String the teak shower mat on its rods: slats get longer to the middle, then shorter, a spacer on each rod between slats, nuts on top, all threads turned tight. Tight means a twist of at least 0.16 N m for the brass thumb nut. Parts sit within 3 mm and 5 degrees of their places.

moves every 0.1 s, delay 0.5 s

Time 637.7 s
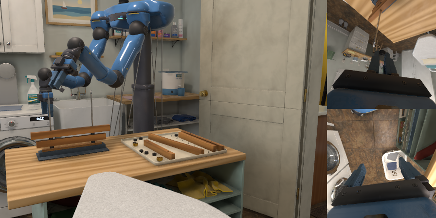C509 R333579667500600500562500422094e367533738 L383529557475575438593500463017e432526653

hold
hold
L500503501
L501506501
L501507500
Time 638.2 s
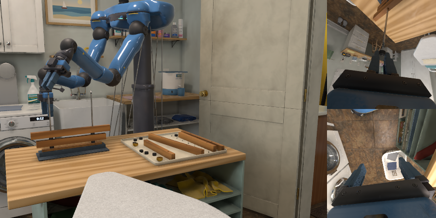C509 R333579667500600500562500422094e367533738 L378531556476574438593500464017e429525653

L500509500
L500516500
L500524500
L500532500
L500540501
L500542500
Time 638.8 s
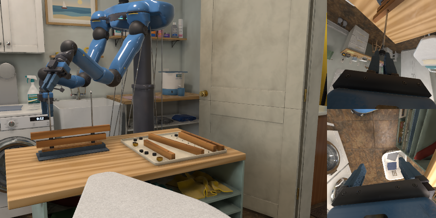C509 R333579667500600500562500422094e367533738 L378533556476574438593500464017e430526653

L501543500
L501542500
L500541501
L500534501
L500525501500500500511
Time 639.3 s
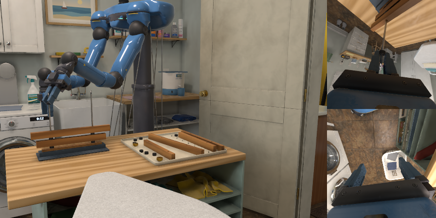C509 R333579667500600500562500422094e367533738 L378548556476575438593500464017e432529657

L500513500
hold
hold
L501499501
hold
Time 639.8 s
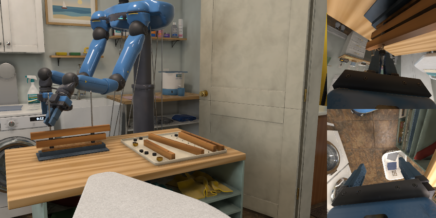C509 R333579667500600500562500422094e367533738 L378570556476574438593500464017e434532661

hold
hold
L504496512
L510493524
L515493530499497500500
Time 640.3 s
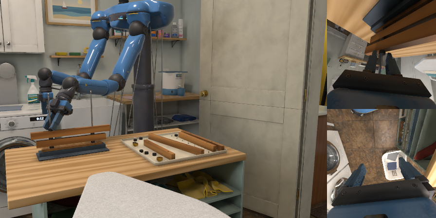C509 R333579667500600500562500422094e367533738 L378574556476574438593500464028e434532661

L520494531499494500500
L528497534500489500500
L534499535500485500500
L538501534500483500500
L540503532500482500500
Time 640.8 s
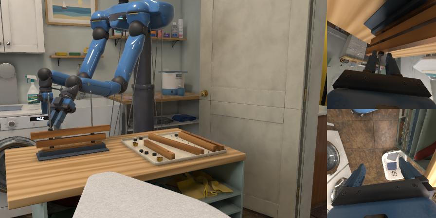C509 R333580667500600500562500422094e367533738 L381572563477574437594500465028e437536666

L542505530500481500500
L545506527500481500500
L548507525500482500500
L549509523500482500500
L550510522500481500500
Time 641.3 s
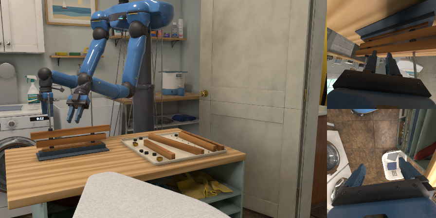C509 R333579667500600500562500422094e367533738 L398571582492574433599500488028e447545683

L550511522500481499500
L550512522501481499500
L549512522500482500500
L549512521500482500500
L548513521500482500500
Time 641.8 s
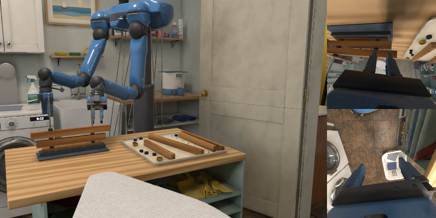C509 R333579667500600500562500422094e367533738 L423575596514574434597501522028e457548698

L544514519500483499500
L538515517500486499500
L525515511500490499500
L512513505500495500500
L505509502500498500500
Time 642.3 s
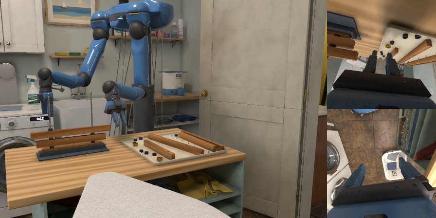C509 R333579667500600500562500422094e367533738 L451582608536574444584501554028e465548711

L502506501
L500503500
hold
hold
L500510500
